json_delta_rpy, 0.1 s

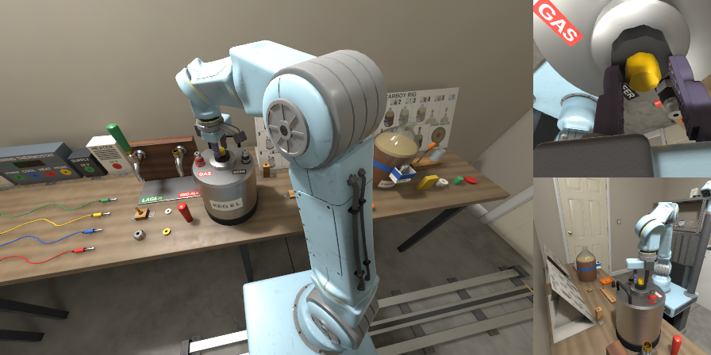R 471 229 279, 0 0 -100, 89 -46 0, 34. Camera 18 169 633, 67 -13 -73, -19 -98 0

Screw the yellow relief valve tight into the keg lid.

{"arm": {"position": {"x": -0.4, "y": -2.9, "z": -0.1}, "rotation": {"roll": 0.0, "pitch": 0.0, "yaw": 10.8}}}
